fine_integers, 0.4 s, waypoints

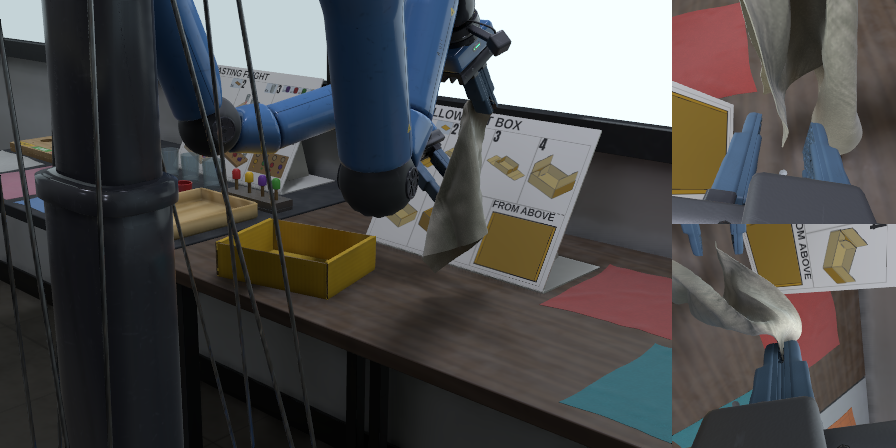R 468 -137 338, 53 -5 -84, 84 -8 54, 2. L 501 -48 183, -3 -78 -62, -93 25 -27, 35. Base. Camera -687 -894 553, 70 65 -29, 68 -73 1
46803,-13739,33760,19783,18026,5266,248,50121,-4805,18253,13572,-20284,9568,3510,0,0,0

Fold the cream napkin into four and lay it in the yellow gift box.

46799,-13761,33765,19780,18023,5282,91,50073,-6706,16700,13593,-20282,9589,2010,3,-14,0
